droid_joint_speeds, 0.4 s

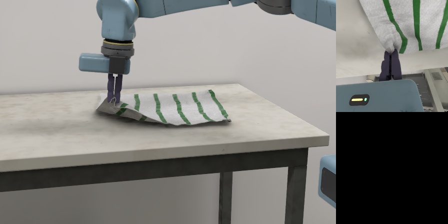R joints -25 72 65 59 -87 88 -118, 505 522 912, 2 9 -100, -17 -98 -9, 2. Torso joints 525. Camera -650 718 1188, 93 -25 -26, -26 -97 1

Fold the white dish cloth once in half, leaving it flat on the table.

[0.48, -0.06, 0.20, 0.28, 0.02, -0.17, 0.19, 1.00, 0.000]
